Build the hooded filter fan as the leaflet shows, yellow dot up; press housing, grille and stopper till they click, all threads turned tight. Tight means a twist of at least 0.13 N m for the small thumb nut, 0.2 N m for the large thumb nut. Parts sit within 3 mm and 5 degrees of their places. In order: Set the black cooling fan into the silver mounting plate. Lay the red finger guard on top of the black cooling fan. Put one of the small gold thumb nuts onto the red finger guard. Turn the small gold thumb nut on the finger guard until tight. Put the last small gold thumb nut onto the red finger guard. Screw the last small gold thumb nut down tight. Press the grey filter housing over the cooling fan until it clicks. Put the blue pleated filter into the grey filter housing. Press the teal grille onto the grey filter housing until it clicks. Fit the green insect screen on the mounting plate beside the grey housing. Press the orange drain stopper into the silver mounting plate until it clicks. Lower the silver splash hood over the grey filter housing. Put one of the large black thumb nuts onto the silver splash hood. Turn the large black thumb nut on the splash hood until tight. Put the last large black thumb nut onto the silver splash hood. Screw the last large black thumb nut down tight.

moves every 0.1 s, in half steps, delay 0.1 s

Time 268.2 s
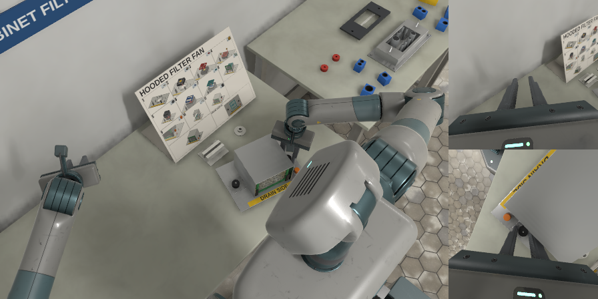C558 R552814434501600501409500541029e633726422 L397744393478567571596500529030e395729267

R499498497500638500500
R499498497500652500500e501552463
R499498497502654501500
R501498498502656501500
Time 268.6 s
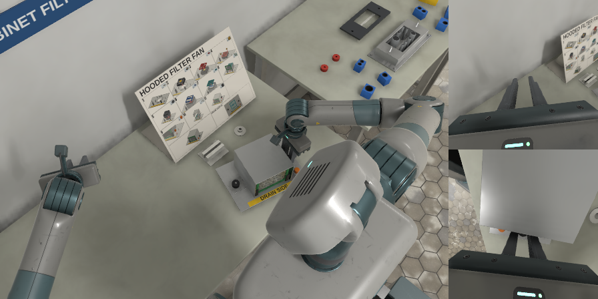C558 R552814434501600500457500590023e633731418 L397744393478567571596500529030e395729267

R501498498502640501500e494560455
R501498498502564501500
R501498498502476501510
R501498498500404500507
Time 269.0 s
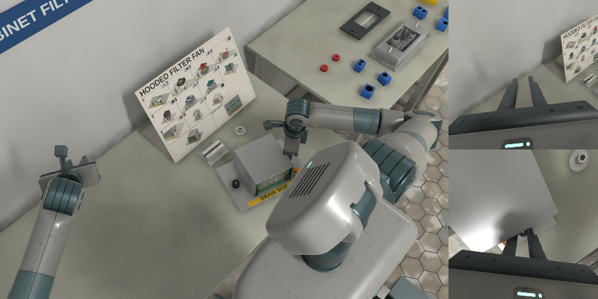C558 R552814434501600500517500598023e633739412 L397744393478567571596500529030e395729267

R501498498500368500500
R501498498500356500500
R501498498499352502500e499454534
R500498496499352502500
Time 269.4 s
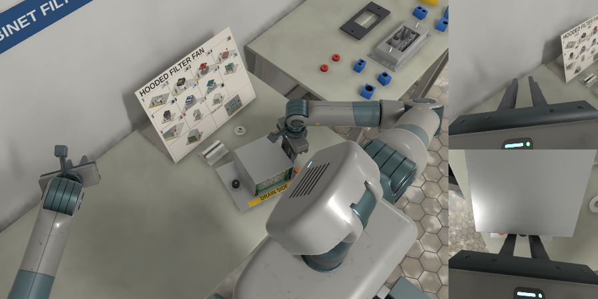C558 R552814434501600500452500588030e633732417 L397744393478567571596500529030e395729267

R499496497500360500500
R502496497500396500500
hold
R501498498
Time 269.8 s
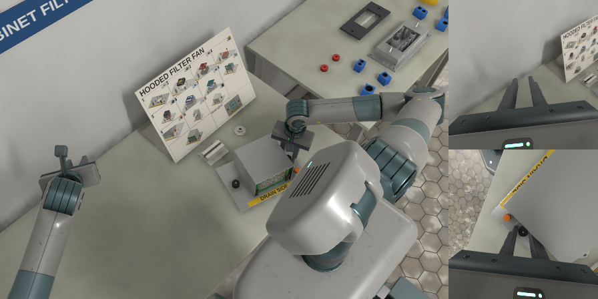C558 R552814434500600501409500541030e633726422 L397744393478567571596500529030e395729267

hold
R499498497500498500500
hold
hold
R499498497500544500489
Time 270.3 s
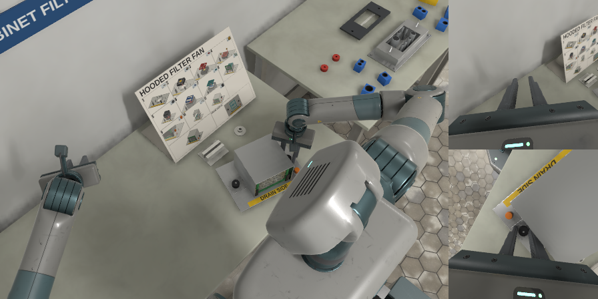C558 R552814434500600500405500531030e633725422 L397744393478567571596500529030e395729267

R499498497501588498500
R500498496501626498500
R499498497500642500500e499548467
R499498497500648500494
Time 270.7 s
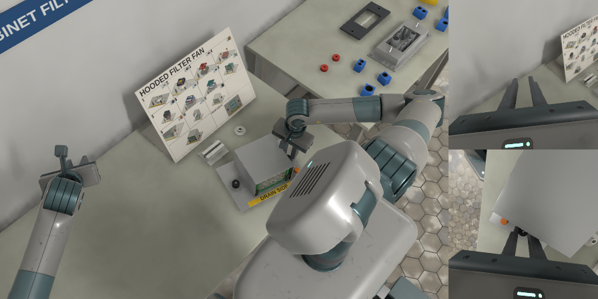C558 R552814434501600500427500568024e633727421 L397744393478567571596500529030e395729267

R499498497502650501500
R499498497502650501500
R499498497502636501500
R499498497502560501500e495528481
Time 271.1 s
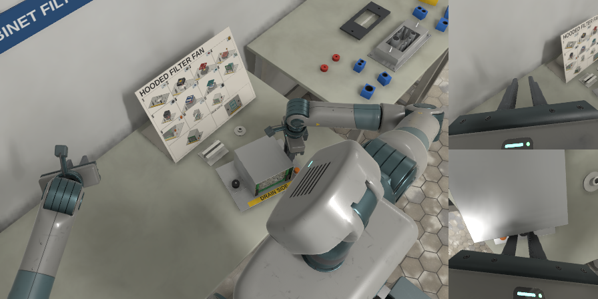C558 R552814434501600500498500600024e634735415 L397744393478567571596500529030e395729267

R498498499500470500510
R498498499500398500506
R498498499500362500500
R501498498500350500500
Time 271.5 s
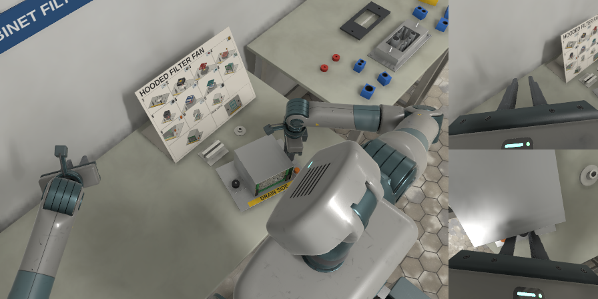C558 R552814434501600500497500600030e633736414 L397744393478567571596500529030e395729267

R502498497500346500500e499456534
R504498498500346500500
R502498497500360500500
R501498498500438500500
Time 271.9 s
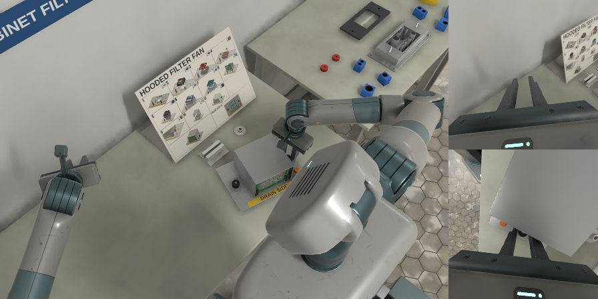C558 R552814434501600500419500558030e633728420 L397744393478567571596500529030e395729267

R499498497499528502489
R499498497499602502500
R501498498500638500500e499544469
R501498498500650500500
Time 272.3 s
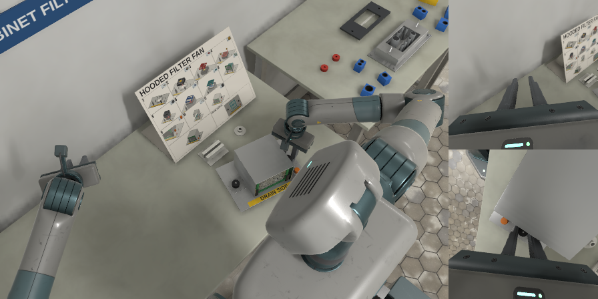C558 R552814434500600500419500558025e633727421 L397744393478567571596500529030e395729267

R501498498500654500493
R501498498502656501504
R501498498502640501500e493558457
R501498498502562501500
